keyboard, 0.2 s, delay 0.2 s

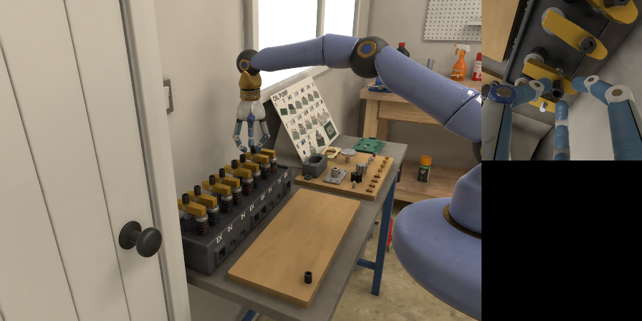R 18 415 1058, -1 100 1, -86 -1 51, 29, tips 0 -22 146, 20 11 147, -19 11 146. Base. Camera 594, -1 40 92, 100 3 0

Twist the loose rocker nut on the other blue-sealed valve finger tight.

> a7 f1 w7
